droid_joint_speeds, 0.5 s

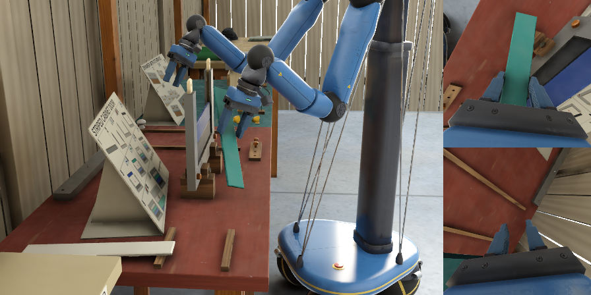R joints -7 31 101 10 -102 71, 658 -107 234, 46 23 -86, 74 44 51, 37. L joints 22 14 115 12 -110 -90, 530 351 162, 37 -6 -93, 90 29 34, 52. Torso joints 594. Base. Camera 789 1729 555, -16 -94 -30, -99 17 -1

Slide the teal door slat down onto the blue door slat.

[-0.30, 0.28, -0.13, 0.21, -0.15, 0.85, 0.61, 0.35, 0.13, -0.09, 1.01, -0.03, 1.23, 0.55, 0.000, 0.000, 0.000, 0.000]
